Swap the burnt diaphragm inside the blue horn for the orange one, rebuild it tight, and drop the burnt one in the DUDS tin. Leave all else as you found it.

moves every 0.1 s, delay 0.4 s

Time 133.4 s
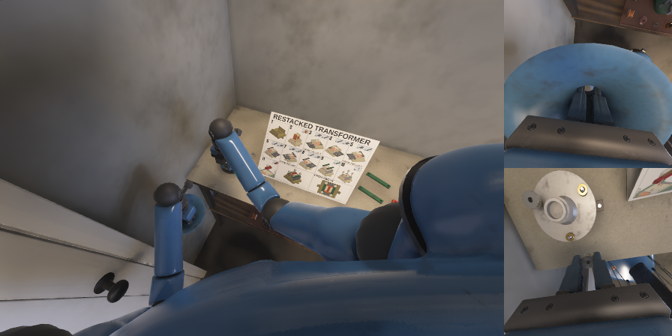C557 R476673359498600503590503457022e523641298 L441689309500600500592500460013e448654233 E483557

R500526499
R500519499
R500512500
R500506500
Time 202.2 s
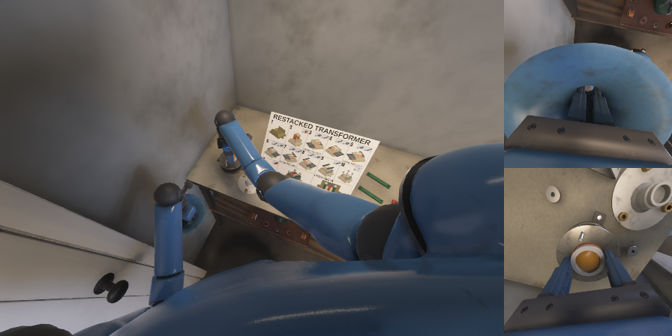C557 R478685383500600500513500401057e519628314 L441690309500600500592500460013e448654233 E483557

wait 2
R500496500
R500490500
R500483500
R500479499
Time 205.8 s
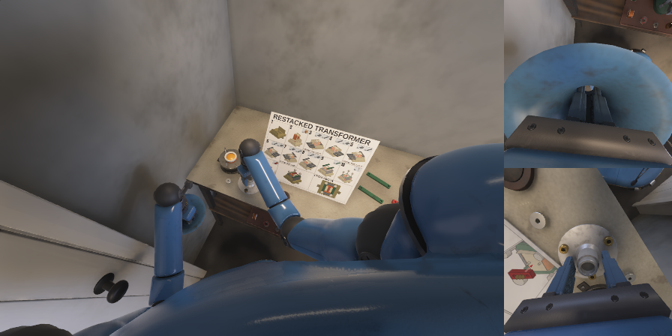C557 R501694356500600500421500439047e537649286 L441690309500600500592500460013e448654233 E483557

hold
R500500500500500500461
hold
hold
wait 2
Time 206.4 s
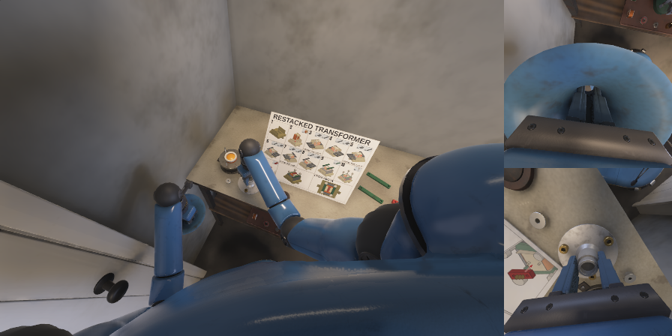C557 R501694356500600500421500439035e537649286 L441690309500600500592500460013e448654233 E483557

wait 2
R500488500
R499475501
R497464503504500502500
R495458506507500504500
R492458510509500505500
R488463515508500505500
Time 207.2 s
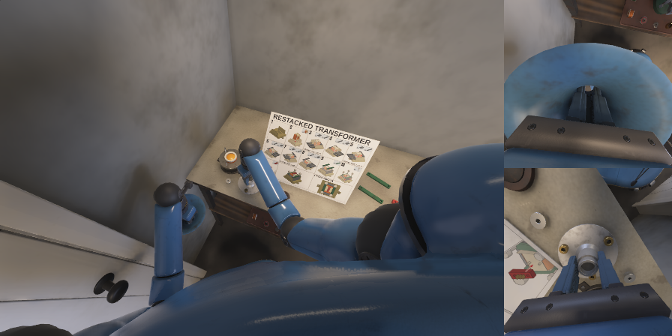C557 R501692356500600500421500439035e537649286 L441690309500600500592500460013e448654233 E483557

R481477521503500502500
R476489528498500499500
R473496531494500497500
R473498531493500496500
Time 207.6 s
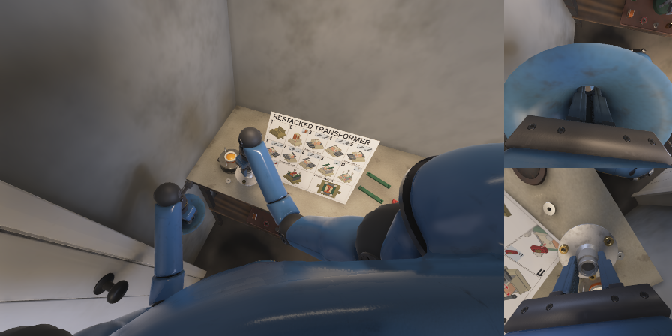C557 R499675359495599509420502439035e536648288 L441690309500600500592500460013e448654233 E483557

R475498528494500496500
R478498524495500497500
R483499519
R489500513
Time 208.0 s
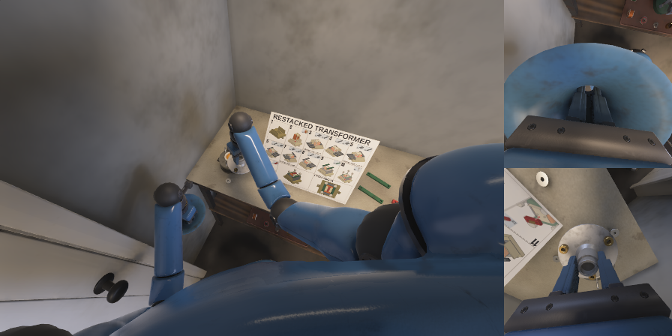C557 R488669372496600506420501439035e525637305 L441690309500600500592500460013e448654232 E483557

R495500506
hold
hold
hold
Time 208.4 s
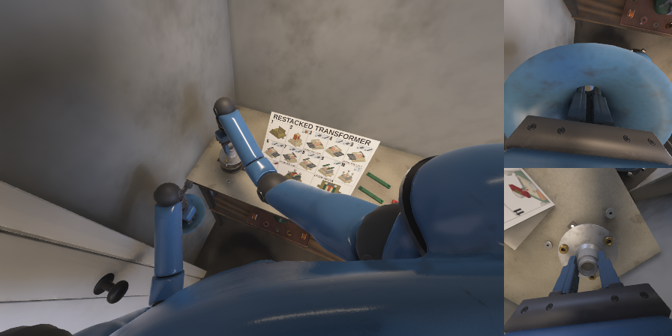C557 R479669381500600499420500439035e519628314 L441690309500600500592500460013e448654232 E483557

hold
R500500500
R500502500
R500504500
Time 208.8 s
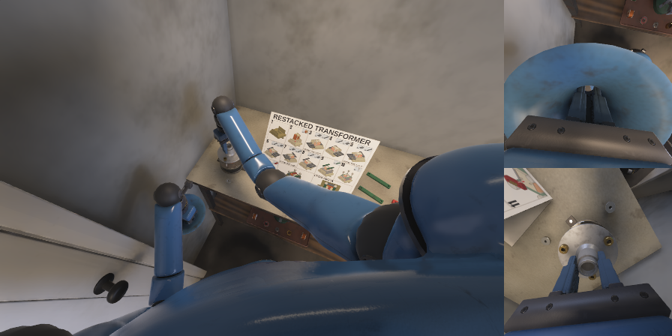C557 R478670383500600500421500439035e518627315 L441690309500600500592500460013e448654233 E483557

R500504499
R500504499
R500504500
R501504500
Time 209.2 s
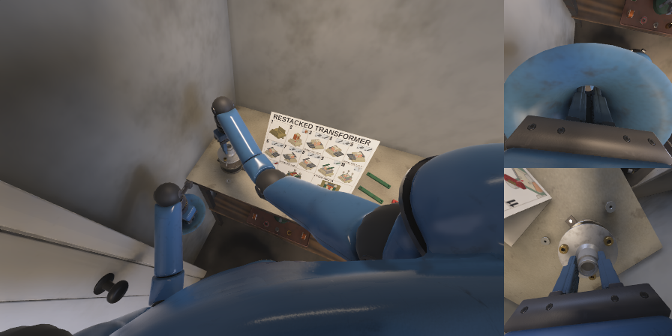C557 R478671383500600500421500439035e518627315 L441690309500600500592500460013e448653233 E483557

R500504500
R500504499
R500504499
R500504500
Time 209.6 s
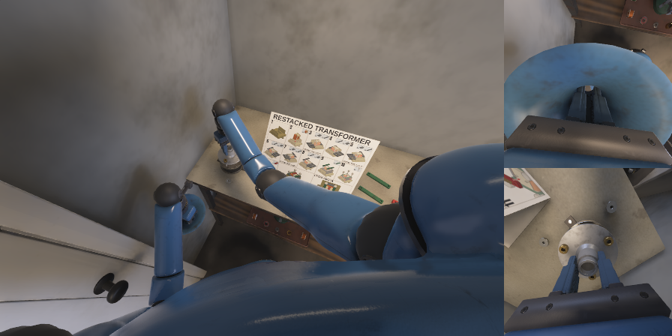C557 R478673383500600500420500439035e518627315 L441690309500600500592500460013e448654233 E483557

R500504500
R500502500
hold
hold
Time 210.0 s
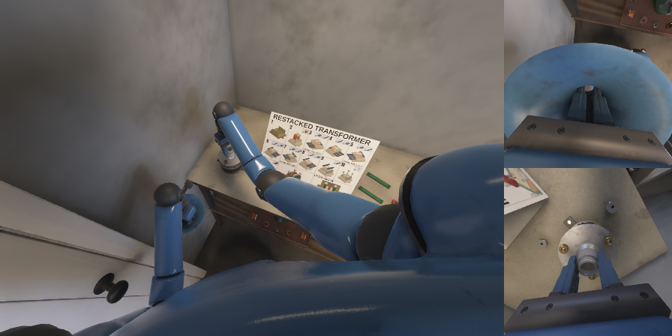C557 R478676383500600500421500439035e518627315 L441690309500600500592500460013e448653233 E483557

R500501499500500500511
hold
hold
hold
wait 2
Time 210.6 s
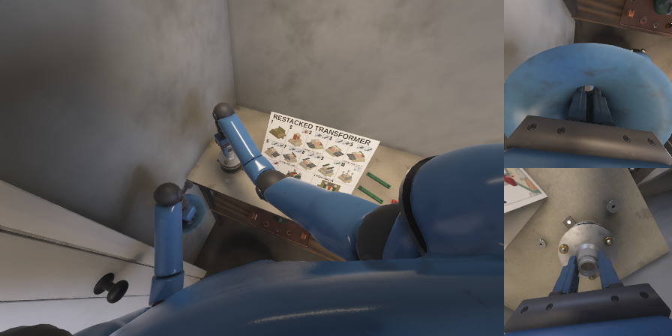C557 R478677383500600500420500439035e518627315 L441690309500600500592500460013e448654233 E483557

R501491500
R501477500
R503471502500493500490
R509475504500482500500
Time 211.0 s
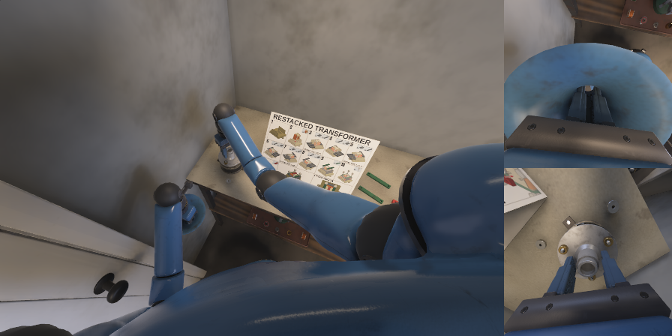C557 R478677383500600500420500439046e518627315 L441690309500600500592500460013e448654233 E483557

R516483508500470500500
R522489511500459500500
R524493512500452500500
R525494512500450499500
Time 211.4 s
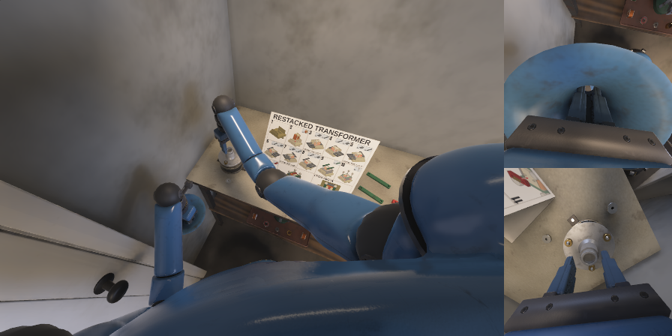C557 R479668384500600500426500433046e518626316 L441690309500600500592500460013e448654233 E483557

R525494513500450499500
R525494513500450500500
R525494512500451500500
R524495512500453500500
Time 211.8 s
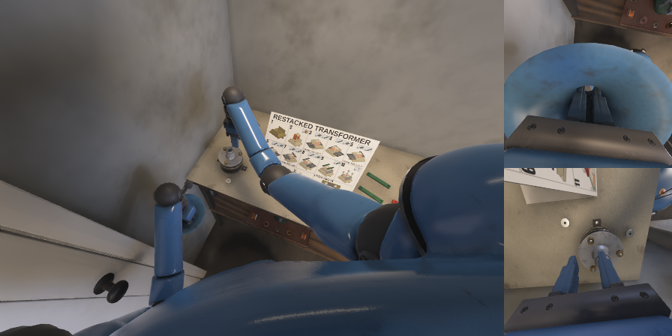C557 R488663388500600500480500402036e522626318 L441690309500600500592500460013e448654233 E483557

R520500510500460500500
R514508507500471500500
R508516504501483499500
R503522501501493499500
